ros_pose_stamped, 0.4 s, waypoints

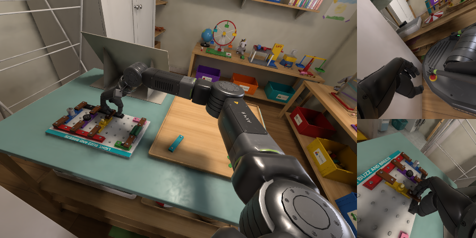R 657 -252 806, 2 1 -100, 84 54 2, 27, tips 15 25 125, 23 67 125, 6 67 124, -10 41 66, -21 39 60. L 23 256 439, 5 -17 -98, -84 53 -13, 31, tips 15 -23 124, 21 -70 126, 4 -70 125, -12 -71 122, -28 -73 109. Base. Head -45 34. Camera 151 -62 1245, 47 -59 -66, -69 -71 14
right_pose: {position: {x: 0.6574, y: -0.2517, z: 0.8058}, orientation: {x: 0.477, y: 0.879, z: 0.010, w: 0.008}}
right_gripper: {position: 0.0266}
right_thumb: {thumb_x: 0.0151, thumb_y: 0.0254, thumb_z: 0.1247}
right_index: {index_x: 0.0235, index_y: 0.0667, index_z: 0.1246}
right_middle: {middle_x: 0.0064, middle_y: 0.0672, middle_z: 0.1241}
right_ring: {ring_x: -0.0096, ring_y: 0.0405, ring_z: 0.0656}
right_little: {little_x: -0.0214, little_y: 0.0393, little_z: 0.0596}
left_pose: {position: {x: 0.0226, y: 0.2555, z: 0.4391}, orientation: {x: 0.478, y: -0.874, z: 0.085, w: 0.019}}
left_gripper: {position: 0.0312}
left_thumb: {thumb_x: 0.0152, thumb_y: -0.0235, thumb_z: 0.1244}
left_index: {index_x: 0.0209, index_y: -0.0696, index_z: 0.1256}
left_middle: {middle_x: 0.0041, middle_y: -0.0697, middle_z: 0.1254}
left_ring: {ring_x: -0.0124, ring_y: -0.0705, ring_z: 0.1216}
left_little: {little_x: -0.0278, little_y: -0.0726, little_z: 0.1092}
base: {forward: 0.0000, left: 0.0000, turn_left: 0.000}
head: {pan: -0.785, tilt: 0.594}

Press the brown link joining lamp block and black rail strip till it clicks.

right_pose: {position: {x: 0.6547, y: -0.2529, z: 0.7890}, orientation: {x: 0.477, y: 0.879, z: 0.001, w: 0.002}}
right_gripper: {position: 0.0299}
right_thumb: {thumb_x: 0.0153, thumb_y: 0.0254, thumb_z: 0.1248}
right_index: {index_x: 0.0241, index_y: 0.0709, index_z: 0.1265}
right_middle: {middle_x: 0.0067, middle_y: 0.0690, middle_z: 0.1251}
right_ring: {ring_x: -0.0097, ring_y: 0.0406, ring_z: 0.0653}
right_little: {little_x: -0.0214, little_y: 0.0394, little_z: 0.0594}
left_pose: {position: {x: 0.0235, y: 0.2552, z: 0.4392}, orientation: {x: 0.478, y: -0.874, z: 0.085, w: 0.020}}
left_gripper: {position: 0.0310}
left_thumb: {thumb_x: 0.0152, thumb_y: -0.0230, thumb_z: 0.1245}
left_index: {index_x: 0.0209, index_y: -0.0698, index_z: 0.1256}
left_middle: {middle_x: 0.0041, middle_y: -0.0699, middle_z: 0.1254}
left_little: {little_x: -0.0276, little_y: -0.0731, little_z: 0.1091}
base: {forward: 0.0001, left: 0.0002, turn_left: 0.000}
head: {pan: -0.777, tilt: 0.591}
